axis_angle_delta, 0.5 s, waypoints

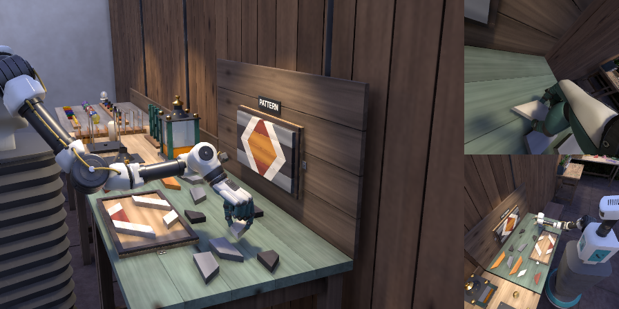R 479 -577 66, 1 -3 -100, 44 -90 3, 23, tips 15 19 124, 15 70 125, 7 43 66, -10 41 58, -21 40 53. Base. Camera -307 -1537 622, 60 76 -27, 78 -62 -1

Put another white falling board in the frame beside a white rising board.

position: -6.6 9.2 0.0; rotation: 0.87 0.22 0.44 0.6; gripper: 0.8; thumb: 0.2 2.3 -0.5; index: 0.3 -2.1 -0.6; middle: 0.0 0.1 -0.3; ring: 0.0 0.2 -0.2; little: 0.0 0.2 -0.2
base: 0.0 0.0 0.0
